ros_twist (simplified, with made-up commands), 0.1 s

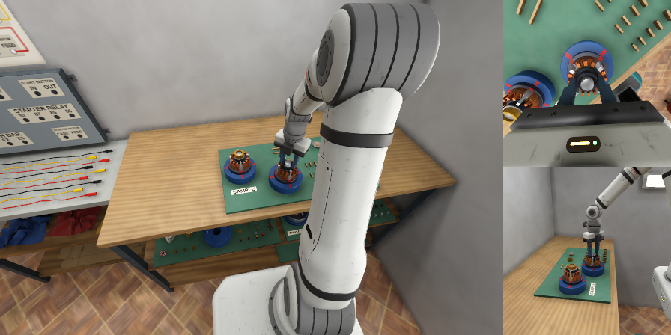R 495 -86 123, 0 0 -100, -69 -72 0, 39. Base. Camera 2 137 680, 66 -11 -74, -17 -99 0

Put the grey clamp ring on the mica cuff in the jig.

twist: {linear: {x: 0.000, y: 0.000, z: -0.021}, angular: {x: 0.00, y: 0.00, z: 0.00}}
gripper: {position: 0.000}
cmd_vel: {linear: {x: 0.000, y: 0.000}, angular: {z: 0.00}}
